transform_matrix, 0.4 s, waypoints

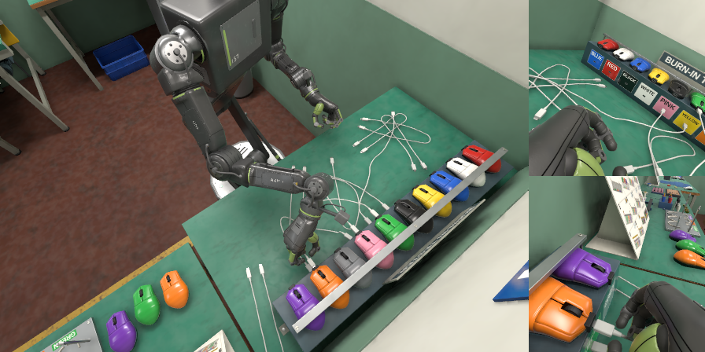R 611 -352 95, 47 -14 -87, -29 -96 0, 6, tips 17 32 107, 18 62 108, 6 43 74, -10 40 66, -22 39 59. L 402 72 95, 50 -72 -47, -82 -57 0, 10, tips 17 -29 106, 17 -65 108, 6 -43 74, -10 -40 66, -21 -39 59. Base. Camera 640 -518 855, -34 34 -87, 77 63 -5
right matrix: 0.835 -0.287 0.470 0.611 -0.250 -0.958 -0.141 -0.352 0.491 0.000 -0.871 0.095; gripper: 0.006; thumb: 0.017 0.032 0.107; index: 0.018 0.062 0.108; middle: 0.006 0.043 0.074; ring: -0.010 0.040 0.066; little: -0.022 0.039 0.059
left matrix: 0.271 -0.822 0.501 0.402 -0.388 -0.570 -0.725 0.072 0.881 0.003 -0.473 0.095; gripper: 0.010; thumb: 0.017 -0.029 0.106; index: 0.017 -0.065 0.108; middle: 0.006 -0.043 0.074; ring: -0.010 -0.040 0.066; little: -0.021 -0.039 0.059
base: 0.000 0.000 0.000

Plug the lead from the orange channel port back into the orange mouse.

right matrix: 0.835 -0.287 0.470 0.611 -0.251 -0.958 -0.140 -0.353 0.490 -0.001 -0.872 0.095; gripper: 0.000; thumb: 0.017 0.035 0.107; index: 0.019 0.054 0.108; little: -0.021 0.039 0.059
left matrix: 0.271 -0.822 0.501 0.402 -0.388 -0.570 -0.725 0.072 0.881 0.002 -0.473 0.095; middle: 0.006 -0.044 0.074
